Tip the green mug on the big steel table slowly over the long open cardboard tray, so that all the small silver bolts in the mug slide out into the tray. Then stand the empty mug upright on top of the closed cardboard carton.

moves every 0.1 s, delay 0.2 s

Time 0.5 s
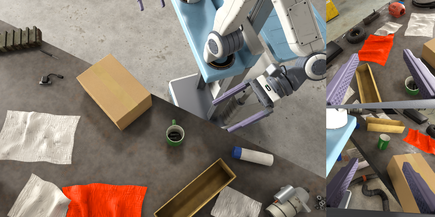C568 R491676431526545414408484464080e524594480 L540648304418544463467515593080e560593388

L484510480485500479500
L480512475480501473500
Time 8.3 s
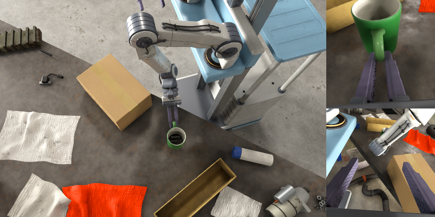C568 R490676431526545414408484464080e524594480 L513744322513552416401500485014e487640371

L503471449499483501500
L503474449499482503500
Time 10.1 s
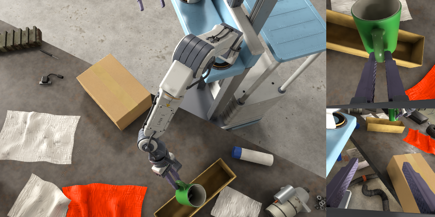C568 R491676431526545414408484464080e524594480 L514725263539578451443479421014e520625337

hold
hold
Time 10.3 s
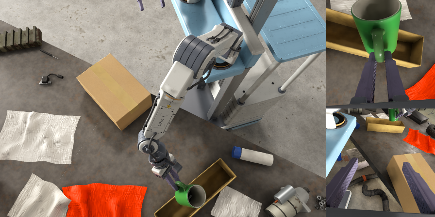C568 R490676431526545414408484464080e524594480 L513725263539578451443478421014e520625337

hold
L499499500500498501500
L497499499501496503500
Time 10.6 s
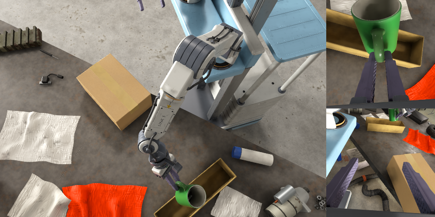C568 R490676431526545414408484464080e524594480 L514725263539578451443478421014e520625337

L494498497503491507500
L492497495504488510500
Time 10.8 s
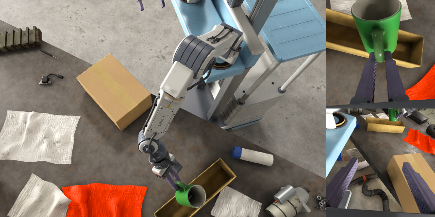C568 R490676431526545414408484464080e524594480 L514725263539578451443478421014e520625337

L490496494505485513500
L489495493505484515500
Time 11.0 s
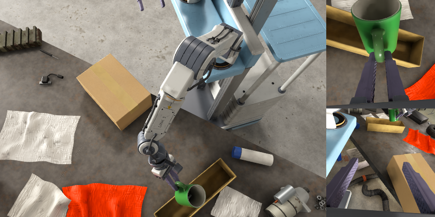C568 R490676431526545414408484464080e524594480 L513725262538581455449478417014e521626336

L489494493505483516500
L489493492504484516500
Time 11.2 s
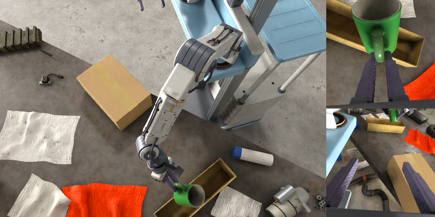C568 R490676431526545414408484464080e524594480 L511724261535585461458477412014e522627335

L491492491505484516500
L492492490505484517500
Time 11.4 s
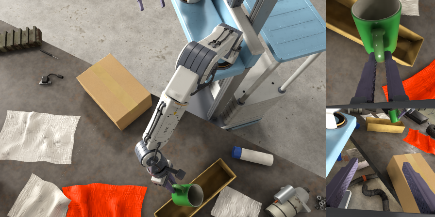C568 R490676431526545414408484464080e524594480 L510724260532588465466476409014e523627334

L494492489505484517500
L495492489504484517500
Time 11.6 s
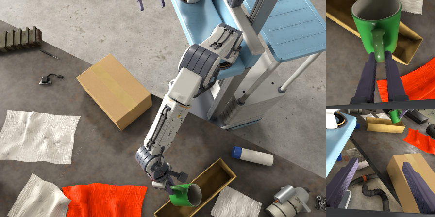C568 R490676431526545414408484464080e524594480 L508723259525593472480477405014e525628331

L497493489504485517500
L499494489504485518500
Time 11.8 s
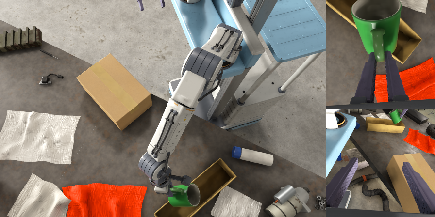C568 R490676431526545414408484464080e524594480 L507722257518596477491478403014e527629329

L501495488504485518500
L503495488504486519500
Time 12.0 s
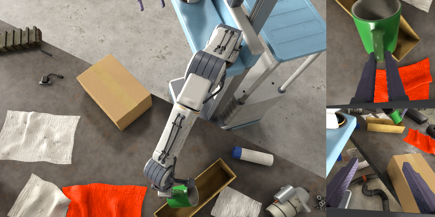C568 R490676431526545414408484464080e524594480 L506721255510598481502480402014e530630328

L505496489504486519500
L507496489503487519500
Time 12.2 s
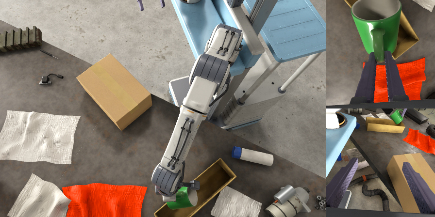C568 R490676431526545414408484464080e524594480 L506720253501599484512484402014e533630326

L508497490503487519500
L510497490502488519500
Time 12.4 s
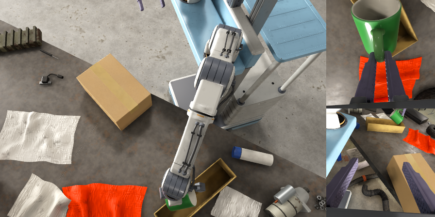C568 R490676431526545414408484464080e524594480 L507720251491599486521488403014e536630325

L511497491502489519500
L513498492501489518500
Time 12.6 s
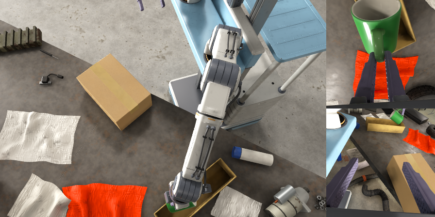C568 R490676431526545414408484464080e524594480 L508719250482597487529492405014e540630323

L514498494501490517500
L514498494501491516500
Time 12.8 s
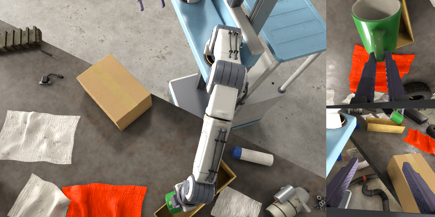C568 R490676431526545414408484464080e524594480 L509719248474596486534496406014e542630323

L514498495500492516500
L513498496500493515500
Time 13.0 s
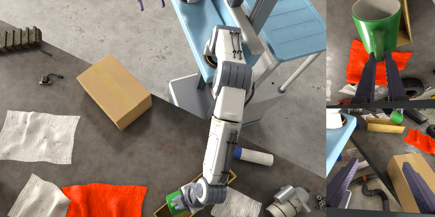C568 R490676431526545414408484464080e524594480 L511719247466593485540500408014e546630322

L513498497499494514500
L513497498499495514500
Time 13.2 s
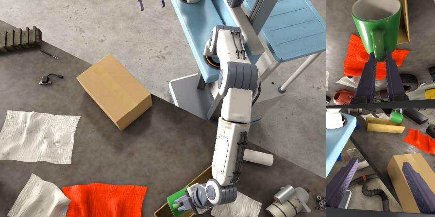C568 R491676431526545414408484464080e524594480 L514719246458589484544504410014e549630322

L513497499499495513500
L513497500499495513500
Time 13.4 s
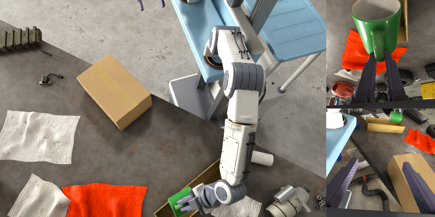C568 R491676431526545414408484464080e524594480 L516719246451585482546508412014e553629322

L512496501499496512500
L512496501499496512500
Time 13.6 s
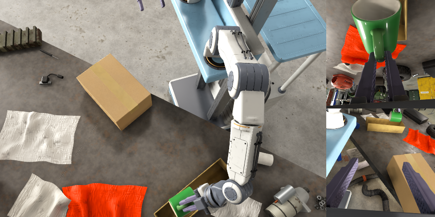C568 R491676431526545415408484464080e524594480 L518719245444580479549512413014e557629321

L511496502498497511500
L511496501498497511500
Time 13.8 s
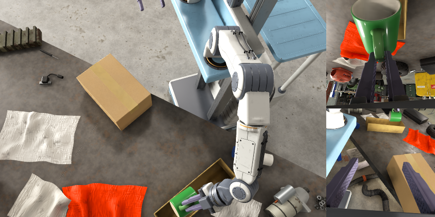C568 R490676431526545415408484464080e524594480 L520718246439576478550514414014e559629321

L511496502498497511500
L511496502497497511500
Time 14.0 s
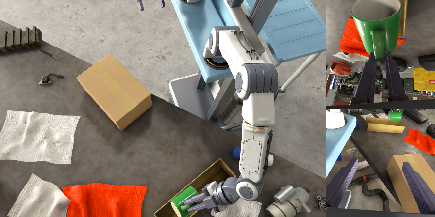C568 R491676431526545415408484464080e524594480 L522718246435572476550517415014e562630321

L510497503497498511500
L510496503496498511500
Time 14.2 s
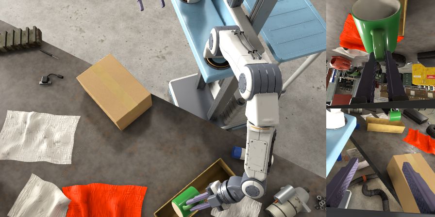C568 R491676431526545415408484464080e524594480 L523717246431568474551519416014e564630321

L510496504496498511500
L510496504496498510500
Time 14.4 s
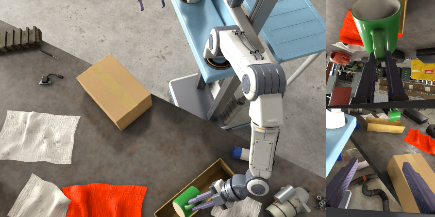C568 R491676431526545414408484464080e524594480 L525717246427563472551520416014e566631321

L510497505496499510500
L509497505495499509500
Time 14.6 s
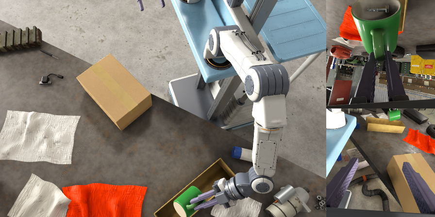C568 R491676431526545415408484464080e524594480 L527716247424558469550522416014e568631321

L509497505495499509500
L508497504495499508500
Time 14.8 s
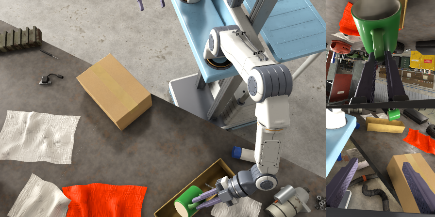C568 R490676431526545414408484464080e524594480 L528716248422553468550522416014e570632321

L506497503
L504498502498500504500
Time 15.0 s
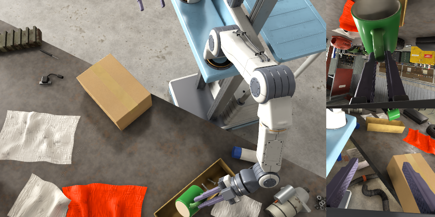C568 R491676431526545414408484464080e524594480 L530715248419548465549522416014e572633321

hold
hold
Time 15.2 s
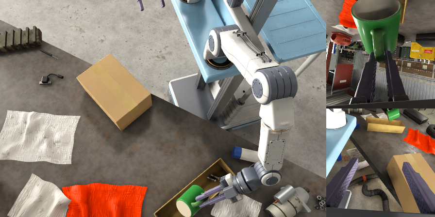C568 R491676431526545415408484464080e524594480 L531715249418545464549522416014e573633321

L500499501499500501500
hold
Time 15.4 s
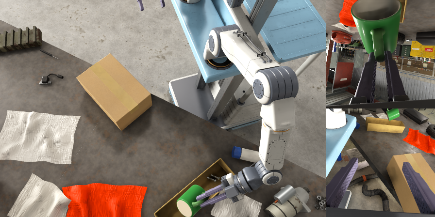C568 R490676431526545414408484464080e524594480 L531715249417544464548522415014e573633321

hold
L500499500
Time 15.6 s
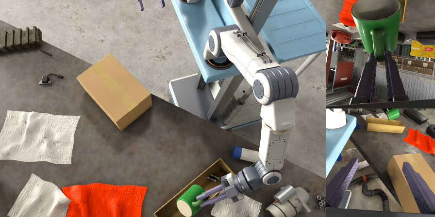C568 R490676431526545414408484464080e524594480 L531715249417544464548522415014e573633321

L500496501
L499490502501500500500
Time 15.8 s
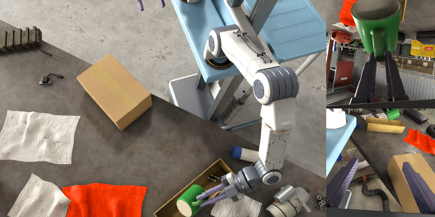C568 R491676431526545414408484464080e524594480 L531715249417543464548522415014e573633321

L495482507504498500500
L490475515509496500500
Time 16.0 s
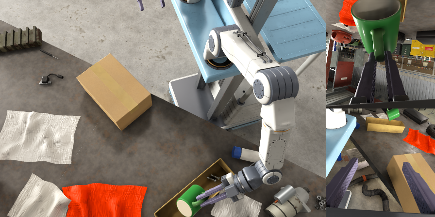C568 R491676431526545415408484464080e524594480 L531714249417543464548522415014e573633321

L484474524514494500500
L480477531518493500500
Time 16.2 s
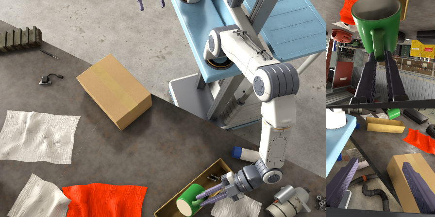C568 R491676431526545415408484464080e524594480 L530712250418544464549524416014e573631322

L478483535520492500500
L476487537521491500500
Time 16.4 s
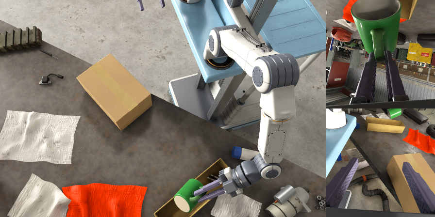C568 R491676431526545414408484464080e524594480 L527707256420549465553532422014e569623328

L476490537521491500500
L476493538521491500500
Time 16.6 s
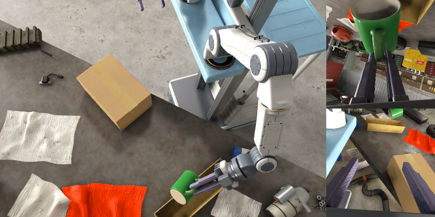C568 R490676431526545415408484464080e524594480 L523705261422553467557541429014e566617332

L476495538521492500500
L476497538521492500500
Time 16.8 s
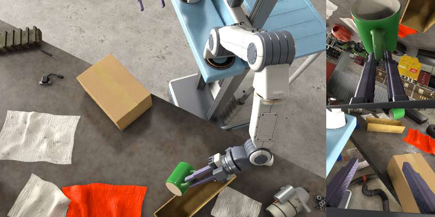C568 R491676431526545415408484464080e524594480 L519703267423557470561549437014e563613336

L476497537521491500500
L476499537521491499500
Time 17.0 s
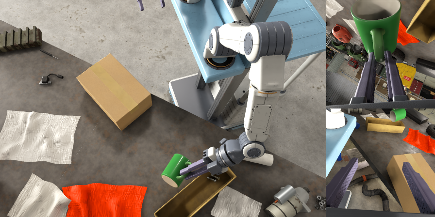C568 R491676431526545415408484464080e524594480 L516703272425560472563554444014e562611338

L476499537522491499500
L476500538522491500500
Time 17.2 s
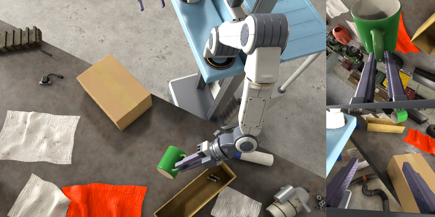C568 R491676431526545415408484464080e524594480 L511703280427564477567561457014e558607344

L476501538521491500500
L476501538521492500500
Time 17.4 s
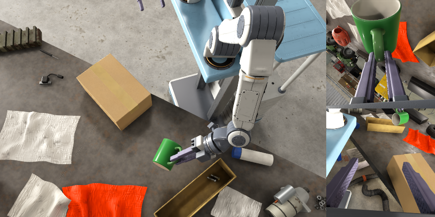C568 R490676431526545414408484464080e524594480 L508703284428566480569564465014e557606345

L476502538521492500500
L476502537522491500500
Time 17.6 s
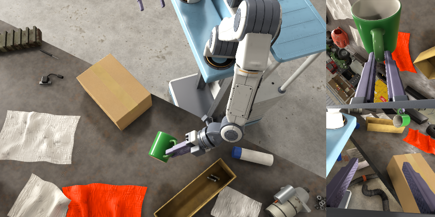C568 R490676431526545414408484464080e524594480 L503703292429569485571568479014e554604349

L476503538522491500500
L476502538522491500500
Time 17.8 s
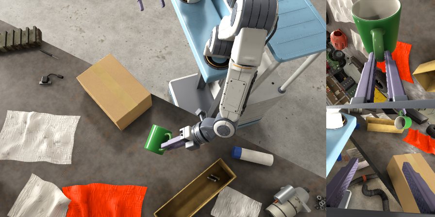C568 R491676431526545415408484464080e524594480 L499704298430571490572569491014e552603351

L476503539521491499500
L475503539522491499500
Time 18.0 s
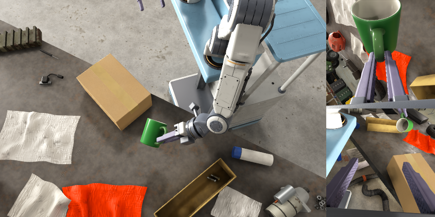C568 R490676431526545414408484464080e524594480 L496704303431572494572569500014e551603352

L475504539522491499500
L475504538522491500500
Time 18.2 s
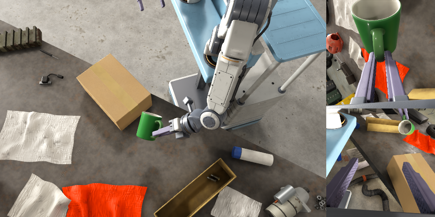C568 R491676431526545414408484464080e524594480 L492705309431573499572568512014e549602354

L475505539522491500500
L475506539522491500500
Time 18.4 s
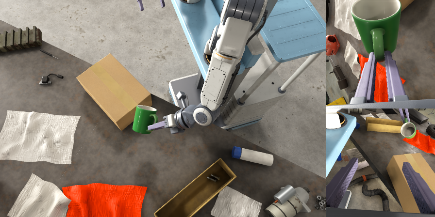C568 R490676431526545414408484464080e524594480 L488706315432573505572565524014e547602355

L475506539522491500500
L475506539522491500500
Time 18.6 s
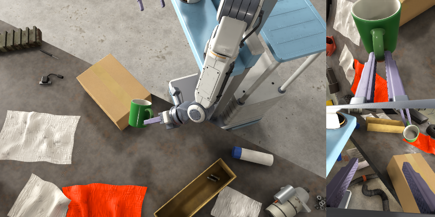C568 R490676431526545414408484464080e524594480 L483707323432572511570560538014e544602356

L475506539522491500500
L474507539522491500500
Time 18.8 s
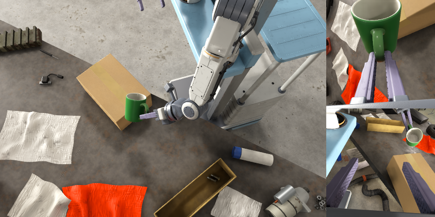C568 R490676431526545414408484464080e524594480 L479708329431571516568555549014e542602356

L475508539523491500500
L475508539523491500500
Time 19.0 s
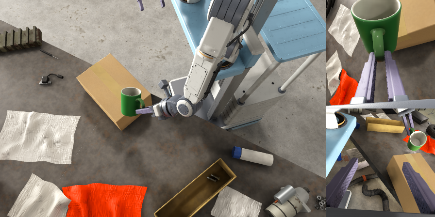C568 R490676431526545414408484464080e524594480 L475709336431569521565548559014e539603356

L475509539522491500500
L474510539522491500500
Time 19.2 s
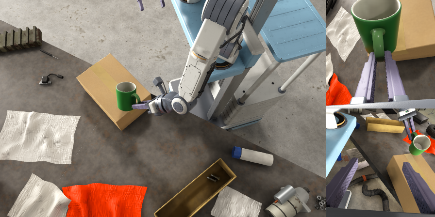C568 R490676431526545414408484464080e524594480 L470711342430566526562539568014e535605355

L474512539522491500500
L474513538522492500500
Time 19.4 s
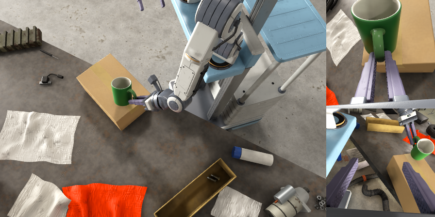C568 R490676431526545414408484464080e524594480 L467712347429564529559533573014e533605355

L475516537521492500500
L476519535521492500500
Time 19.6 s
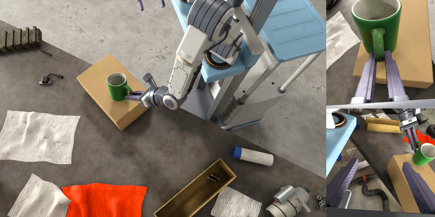C568 R490676431526545414408484464080e524594480 L462715355427559534555521581014e527609353

L480520530518493500500
L487519521513495500500
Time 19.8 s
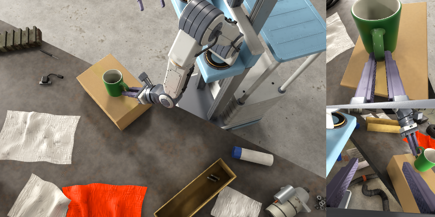C568 R490676431526545414408484464080e524594480 L458718361426555537551511585014e521613352

L493514512507497500500
L497509506
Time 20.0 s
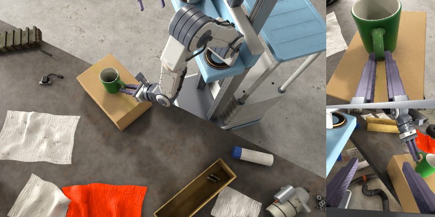C568 R490676431526545414408484464080e524594480 L455721365424552539548503588014e516617351

L498505503
L499502501
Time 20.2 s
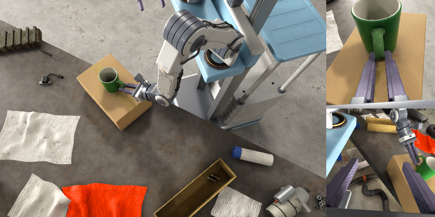C568 R490676431526545414408484464080e524594480 L454723366424552540547501588014e515618351

L500500500501500501500
hold
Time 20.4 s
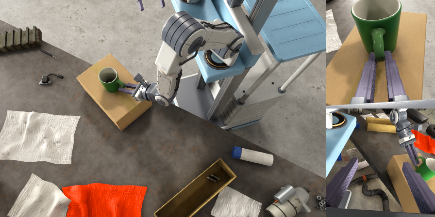C568 R490676431526545414408484464080e524594480 L454724366424552540547500589014e514619351

hold
hold
